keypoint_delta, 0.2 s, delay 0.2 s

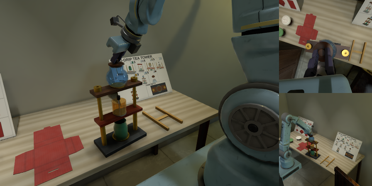R -78 116 577, -51 80 32, 52 -1 85, 18. Camera 477, 0 40 92, 100 1 0

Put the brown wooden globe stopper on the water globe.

R500506500509501515491501485
